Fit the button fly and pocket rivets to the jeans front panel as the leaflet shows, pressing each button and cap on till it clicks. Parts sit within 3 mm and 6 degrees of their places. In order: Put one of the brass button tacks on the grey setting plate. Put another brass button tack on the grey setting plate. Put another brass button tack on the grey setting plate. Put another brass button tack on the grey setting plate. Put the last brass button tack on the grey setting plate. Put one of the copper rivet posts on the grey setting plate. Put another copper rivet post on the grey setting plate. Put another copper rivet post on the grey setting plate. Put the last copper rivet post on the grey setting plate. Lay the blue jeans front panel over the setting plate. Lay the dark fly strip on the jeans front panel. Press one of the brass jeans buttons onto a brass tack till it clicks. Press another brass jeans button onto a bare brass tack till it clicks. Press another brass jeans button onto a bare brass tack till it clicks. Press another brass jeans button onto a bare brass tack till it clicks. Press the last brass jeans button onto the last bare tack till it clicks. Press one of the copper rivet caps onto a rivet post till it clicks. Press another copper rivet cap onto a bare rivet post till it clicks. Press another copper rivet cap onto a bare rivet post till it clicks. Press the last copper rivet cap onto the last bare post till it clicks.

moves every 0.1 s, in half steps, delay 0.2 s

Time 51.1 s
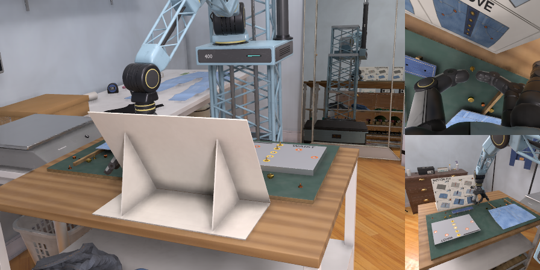C517 R454621570500600500400500508012t500481657i530625657m500517660r470618663e506481645

R500500500r500504496
hold
hold
R500502500
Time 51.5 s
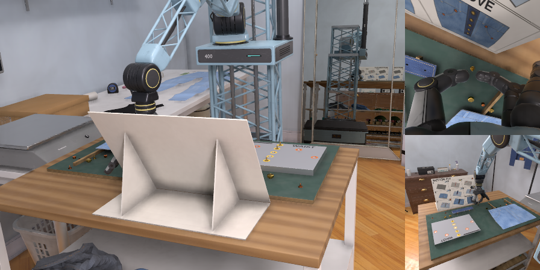C517 R454621570500600500400500508012t500481657i530625657m500517660r470623658e506481645

R500508500
R500512500
R500512500
R500512500
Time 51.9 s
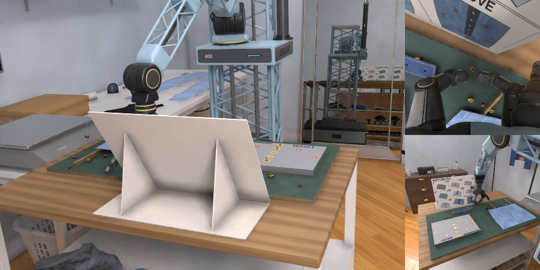C517 R454622570500600500400500508012t500481657i530625657m500517660r470624657e506482645

R500512500
R498510501
R498508501
R500508500
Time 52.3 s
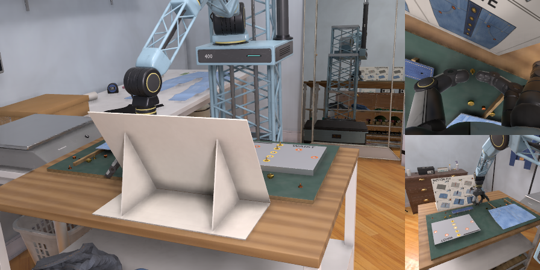C517 R454625569500600500400500508012t500481657i530625657m500517660r470624657e506484644

R502510499
R500508500
R500506500
R500500500t500500501
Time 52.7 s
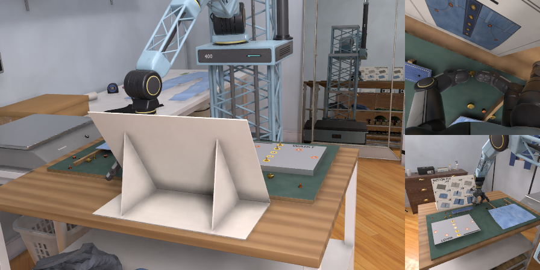C517 R454626569500600500400500508012t500481657i530625657m500517659r470624657e505485644

Rm500500501
hold
hold
hold
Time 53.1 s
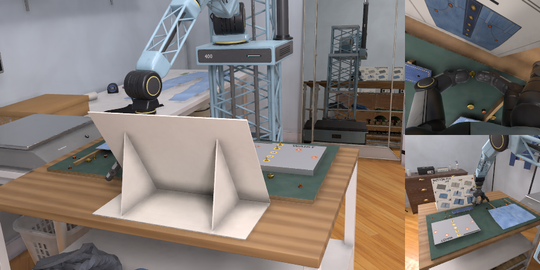C517 R454626569500600500400500508011t500482658i530625657m500517660r470624657e505485644

hold
Rt500499501
Rt500501500m500498500
Rt500505500m500495500
hold
R498494501m500495500
R498486501t500501500m500499500
R500478500t500500499i500498502m500497498r500499501
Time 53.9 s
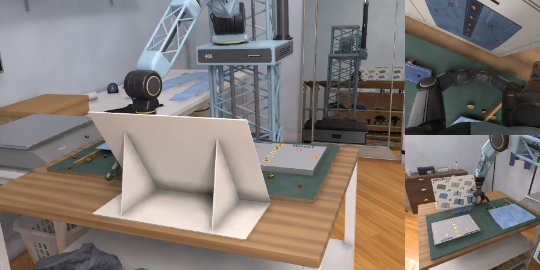C517 R454626569500600500400500508004t500485658i530625657m500513661r470624657e505484644

R500474500t500502497i500493506m500494496r500494505
R500482500t500503497i500493506m500493496r500493506
Rt500504498i500492506r500492506
Ri500492506r500492506
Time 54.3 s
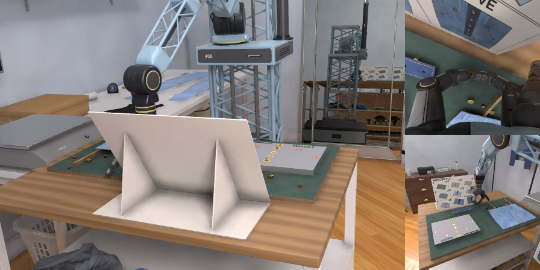C517 R454622569500600500400500508004t500484658i530620661m500512660r470620661e506481645

Ri500492506r500492506
R501494502i500492505m500494497r500492505
R508476503t500503499i500492505m500495498r500492505
R521458505i500492505m500496498r500492505
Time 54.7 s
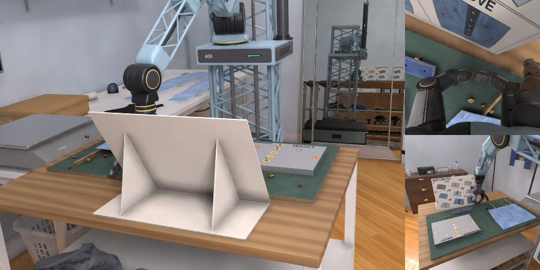C517 R454621570500600500400500508004t500484658i530610668m500512660r470610668e506481645

R549448511500494500500t500502499
R577454518501488502500i500499500m500497499r500499500
R602468523501484502500i500504498r500504498
R614482528501482502500i500506496m500498499r500506496
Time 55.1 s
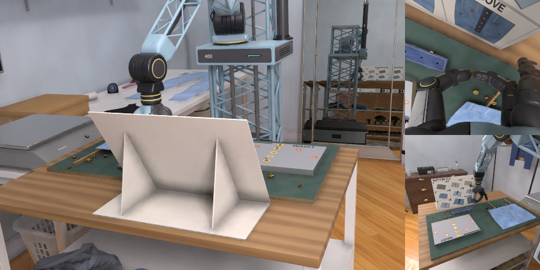C517 R463612572499600500400499504004t500484658i530603673m500512660r470603672e513471648

R618494531501482502500i500506496r500506496
R620498530501482502500t500501499i500505497r500505497
R621500529501482502500i500505497r500504497
R621500529501482502500r500503498
